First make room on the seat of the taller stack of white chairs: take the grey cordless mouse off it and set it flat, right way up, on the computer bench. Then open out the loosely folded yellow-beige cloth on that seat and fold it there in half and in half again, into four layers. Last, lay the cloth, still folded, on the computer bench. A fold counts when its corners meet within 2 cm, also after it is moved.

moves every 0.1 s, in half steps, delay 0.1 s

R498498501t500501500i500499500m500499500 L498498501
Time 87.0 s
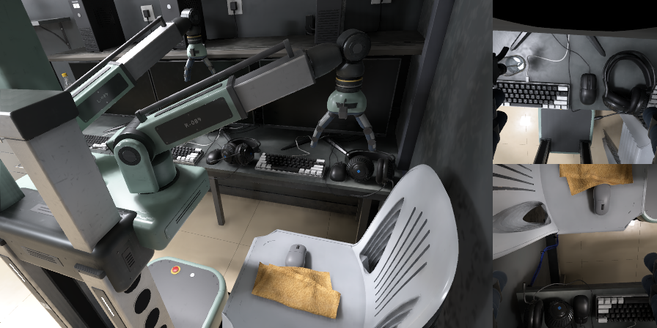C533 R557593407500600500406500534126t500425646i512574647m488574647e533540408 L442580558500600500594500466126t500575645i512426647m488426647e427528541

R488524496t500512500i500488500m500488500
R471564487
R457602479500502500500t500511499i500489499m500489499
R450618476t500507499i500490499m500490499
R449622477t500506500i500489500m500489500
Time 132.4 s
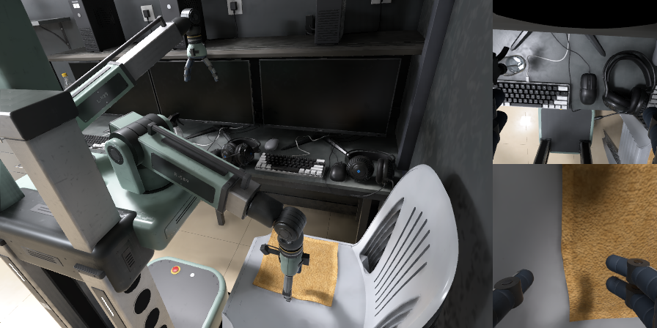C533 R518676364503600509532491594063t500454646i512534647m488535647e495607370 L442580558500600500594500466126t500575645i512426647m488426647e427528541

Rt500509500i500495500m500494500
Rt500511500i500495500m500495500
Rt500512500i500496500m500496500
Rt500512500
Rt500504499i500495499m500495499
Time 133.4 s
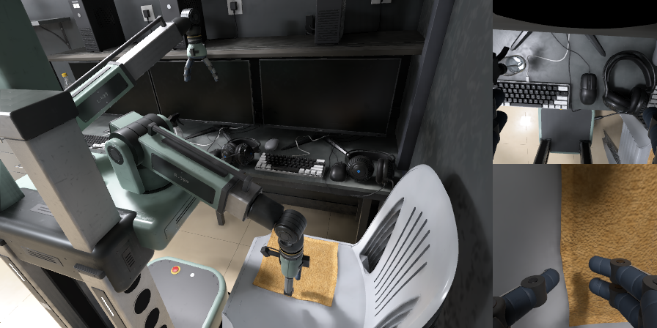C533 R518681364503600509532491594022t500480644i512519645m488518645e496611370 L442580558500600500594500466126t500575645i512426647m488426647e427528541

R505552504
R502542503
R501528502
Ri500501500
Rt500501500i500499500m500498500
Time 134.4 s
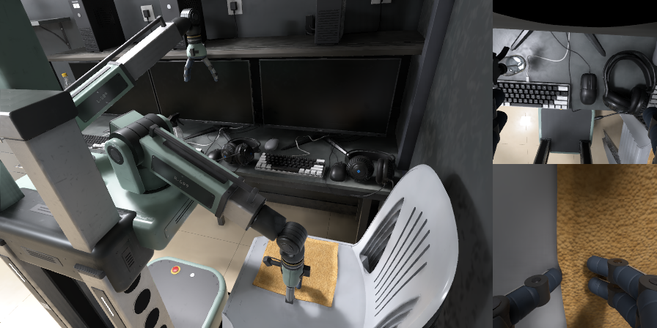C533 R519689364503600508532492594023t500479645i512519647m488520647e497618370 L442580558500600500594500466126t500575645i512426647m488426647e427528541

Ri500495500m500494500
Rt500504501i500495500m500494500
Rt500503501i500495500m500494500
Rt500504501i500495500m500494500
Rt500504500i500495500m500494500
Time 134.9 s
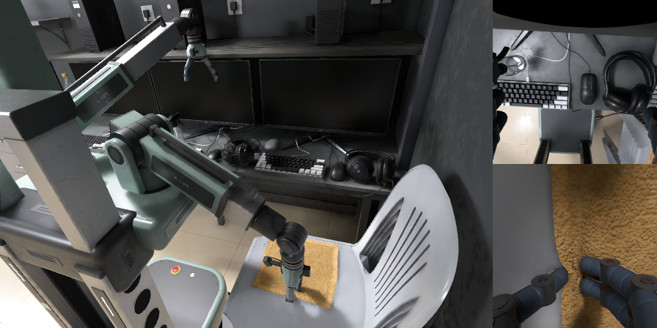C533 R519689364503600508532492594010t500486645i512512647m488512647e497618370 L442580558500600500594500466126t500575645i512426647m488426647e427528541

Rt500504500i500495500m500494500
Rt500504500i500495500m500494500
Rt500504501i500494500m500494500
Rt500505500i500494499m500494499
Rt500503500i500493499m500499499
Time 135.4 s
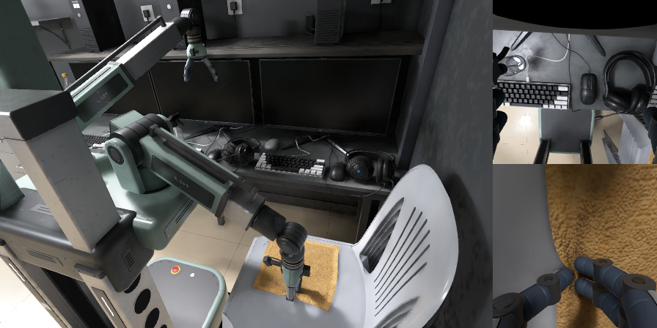C533 R519689364503600508532491594000t500490646i512507648m488506648e497618370 L442580558500600500594500466126t500575645i512426647m488426647e427528541

Rt500505498i500495498m500495498
Rt500511495i500491496m500490496
Rt500516492i500487494m500485494
Rt500518491i500486493m500485493
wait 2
R504484514
R509464527
R514450543
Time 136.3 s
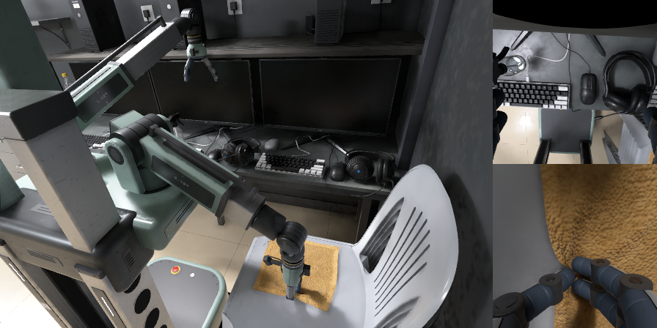C533 R519687366503600509532491594000t500491646i512505647m488504647e497616372 L442580558500600500594500466126t500575645i512426647m488426647e427528541

R517446551
R520450560
R524458570
R526468578
R527480582
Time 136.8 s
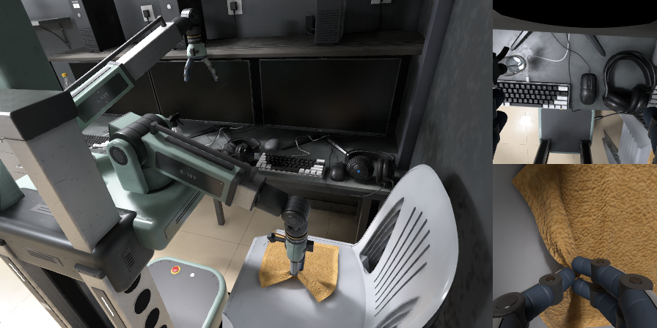C533 R523678378503600508532491594000t500491646i512505647m488504647e499609380 L442580558500600500594500466126t500575645i512426647m488426647e427528541

R528490584
R529498583
R526508578
R525514572
R521522562
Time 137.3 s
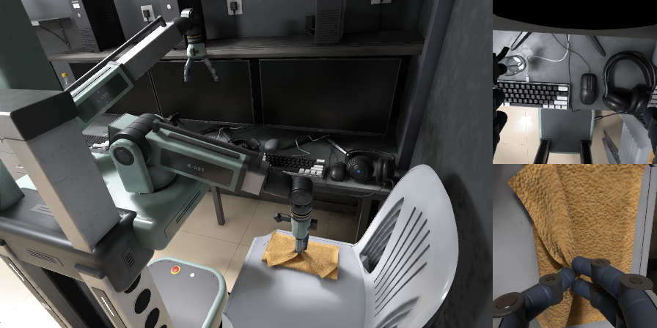C533 R529677395503600508532492594000t500491646i512505647m488504647e504608393 L442580558500600500594500466126t500575645i512426647m488426647e427528541

R519526554
R517530551
R514530546
R510520531
hold
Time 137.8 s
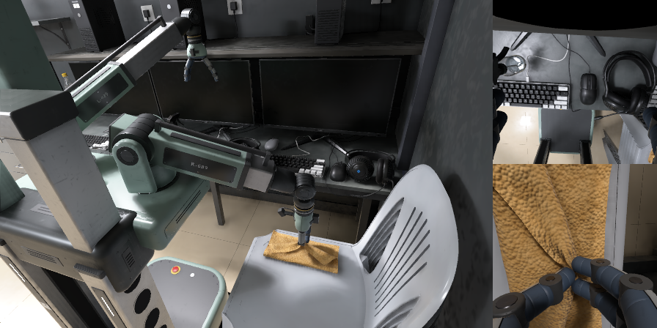C533 R533684407503600508532491594000t500491646i512505647m488504647e508613403 L442580558500600500594500466126t500575645i512426647m488426647e427528541

hold
R499498503
hold
R499498503t500519490i500484492m500485492
R502498511t500523487i500481490m500481490
R505500520
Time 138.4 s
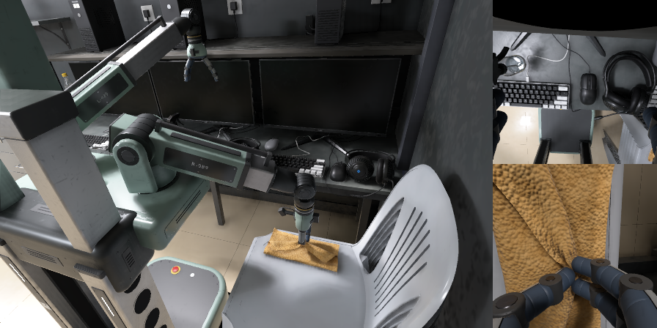C533 R533684408503600509532491594000t500492646i512505647m488504647e508614404 L442580558500600500594500466126t500575645i512426647m488426647e427528541

R507500519t500515491i500489493m500490493
Rt500499497i500504498m500506498
Rt500487500i500515500m500517500
Rt500484501i500517500m500519501
R498498501i500515501m500516502
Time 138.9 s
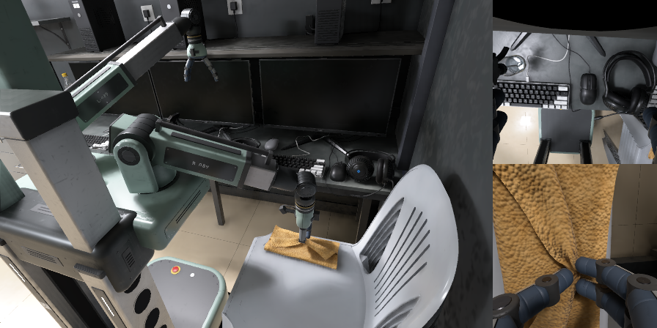C533 R534685411503600509532491594009t500486644i512512646m488512646e509614407 L442580558500600500594500466126t500575645i512426647m488426647e427528541

Rt500494501i500507501m500507501
Ri500502500
hold
Rm500499500
hold
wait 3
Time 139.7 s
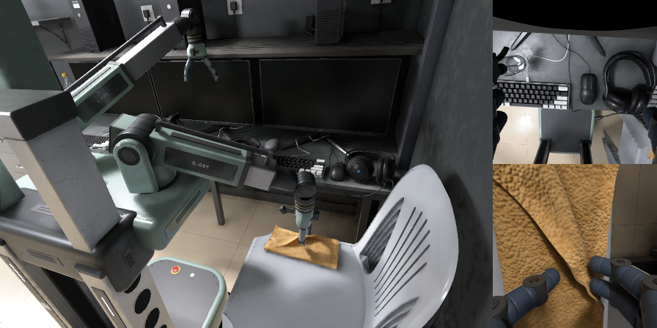C533 R534685411503600509532491594028t500477646i512522646m488521647e509614407 L442580558500600500594500466126t500575645i512426647m488426647e427528541

R503494512
R506490522
R510476531
R511460530
R511444526
R510432517
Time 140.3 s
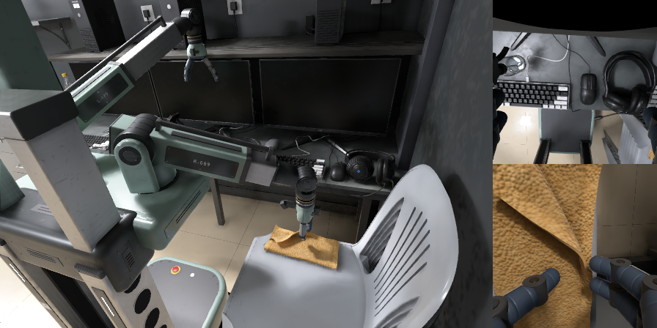C533 R536680416503600508532491594028t500477646i512522646m488521647e511610411 L442580558500600500594500466126t500575645i512426647m488426647e427528541

R514420501
R519414486
R517434482
hold
hold
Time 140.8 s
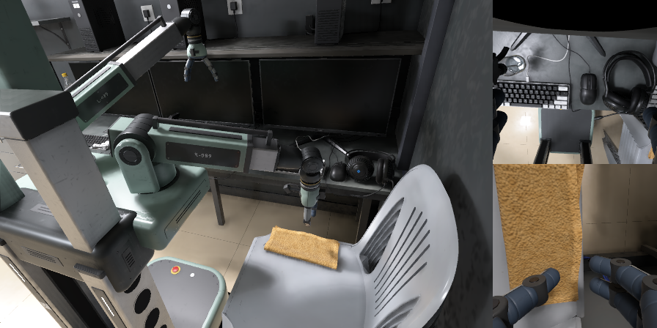C533 R540665415503600509532491594028t500477646i512522646m488521647e513599410 L442580558500600500594500466126t500575645i512426647m488426647e427528541

hold
hold
R506502494500484500500t500498500i500503500m500503500
R511508487497468499500
R515512482497456499500t500498500
R515512482497454499500
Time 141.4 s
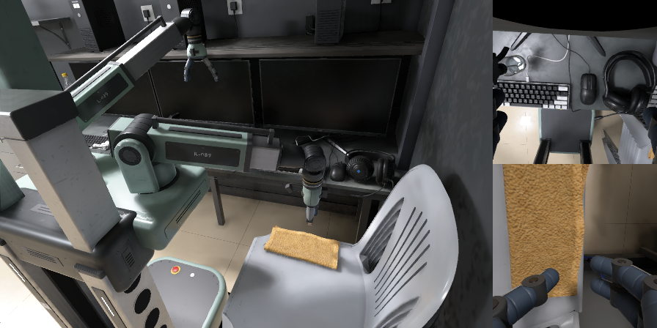C533 R541665414502600509525491596031t500476646i512523646m488523647e515599409 L442580558500600500594500466126t500575645i512426647m488426647e427528541

R516512481498456501500
R516512481498456501500
R516512481498456501500
R515512482500454500500
R515512482500454500500
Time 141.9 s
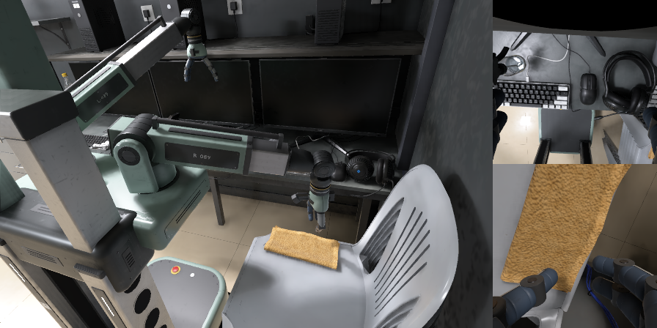C533 R544668410499600507491493599033t500475646i512525646m488524647e520602406 L442580558500600500594500466126t500575645i512426647m488426647e427528541

R516512481500454500500
R516512481500456500500
R516512481500456500500
R515512482500454500500
R517512482500454500500
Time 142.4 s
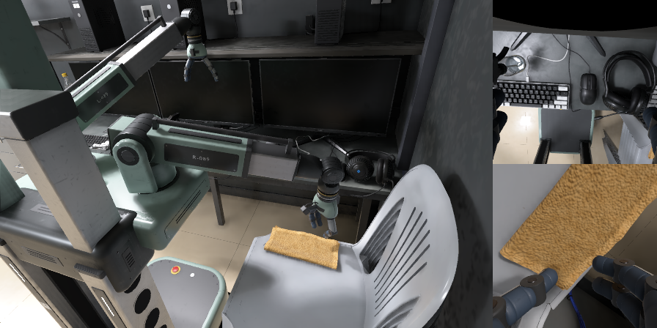C533 R548672405496600507459492591033t500475646i512525646m488524647e526605403 L442580558500600500594500466126t500575645i512426647m488426647e427528541

R517512482500454500500
R516512481500456500500
R516512481501456502500
R516512481501456502500
R516512481501454502500
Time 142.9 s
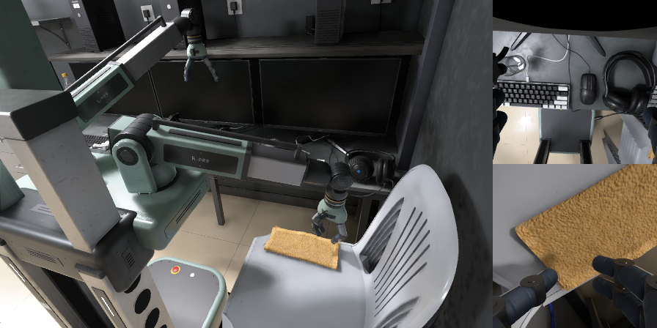C533 R552675401494600505430492571033t500475646i512525646m488524647e531608400 L442580558500600500594500466126t500575645i512426647m488426647e427528541

R515512482501454502500
R515512482503454501500
R514512484503458501500
R510508489503472501500
R506502494500486500500
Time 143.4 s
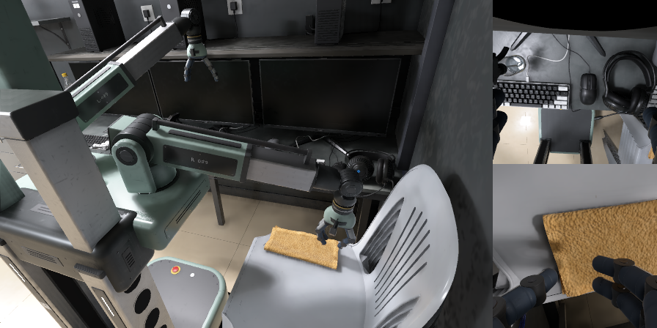C533 R555678397491599504411490544033t500475646i512525646m488524647e537611397 L442580558500600500594500466126t500575645i512426647m488426647e427528541

hold
hold
R498496501
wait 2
R498518501
R497536502
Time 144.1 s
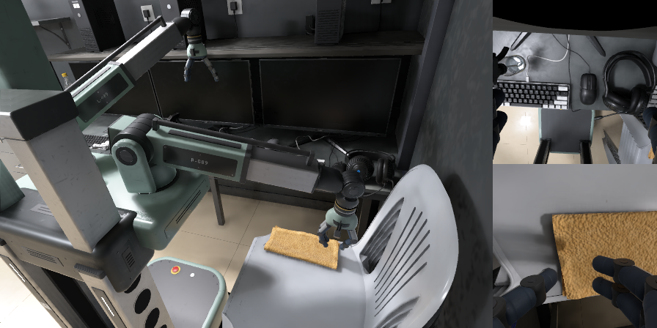C533 R556678396490599504408490538033t500475646i512525646m488524647e538611397 L442580558500600500594500466126t500575645i512426647m488426647e427528541

R495548503
R497544502
R497536502
R498530501
R498518501
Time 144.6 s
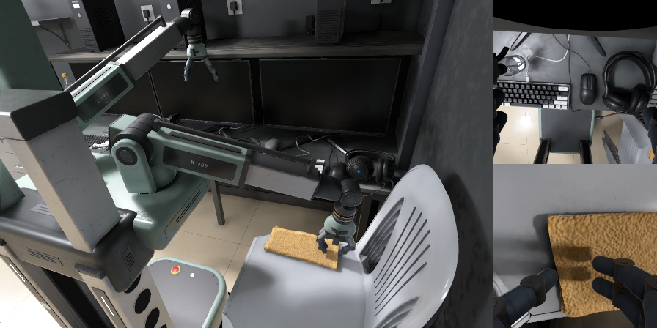C533 R555687397490599504408490538033t500475646i512525646m488524647e538618397 L442580558500600500594500466126t500575645i512426647m488426647e427528541

hold
hold
Rt500498500
Rt500504500i500495500m500494499
hold
hold
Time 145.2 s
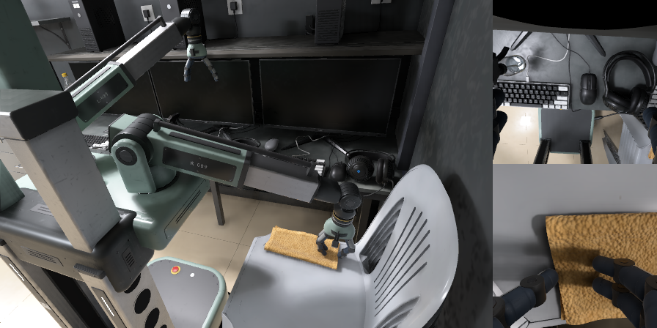C533 R556689397491600504408490538032t500476645i512524646m488524647e537620397 L442580558500600500594500466126t500575645i512426647m488426647e427528541

Rt500504500i500495500m500495500
Rt500504500i500496500
Ri500496500m500496500
Rt500503500i500496500m500496500
Rt500503500i500496500m500496500
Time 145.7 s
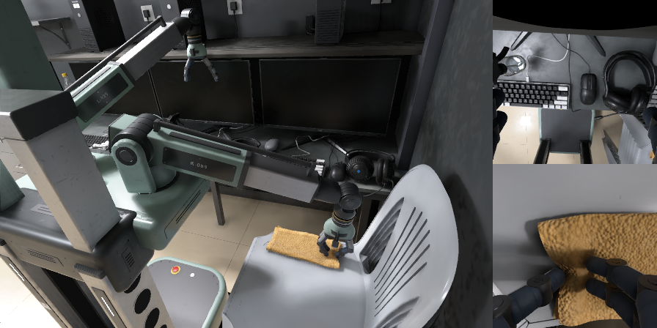C533 R555689397491599504408490538018t500482645i512517646m488516646e538620397 L442580558500600500594500466126t500575645i512426647m488426647e427528541

Ri500496500m500496500
Rt500503500i500496500m500496500
Rt500503501i500496501m500496501
Rt500503501i500496501m500496501
Rt500504500i500501500m500496500
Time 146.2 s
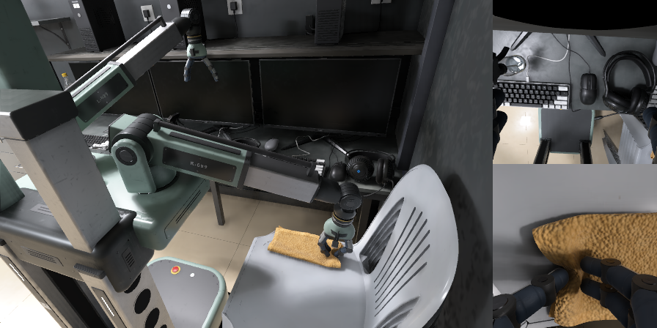C533 R555689397490599504408490538010t500486645i512513646m488512646e538620397 L442580558500600500594500466126t500575645i512426647m488426647e427528541

Rt500505500m500495500
Rt500506500m500494500
Rm500497500
R497504499500502500500t500507499m500499499
Rt500508496i500495499m500493497
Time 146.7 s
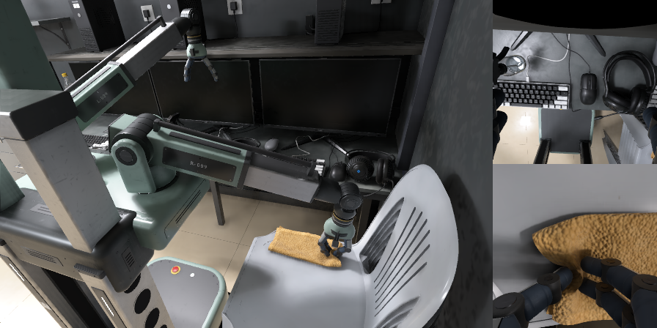C533 R555689397491599504408490538005t500490647i512514646m488510648e538620397 L442580558500600500594500466126t500575645i512426647m488426647e427528541

Rt500513493i500491497m500488495
Rt500517491i500487496m500484494
R500502500i500489496
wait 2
R487484506
R472464512
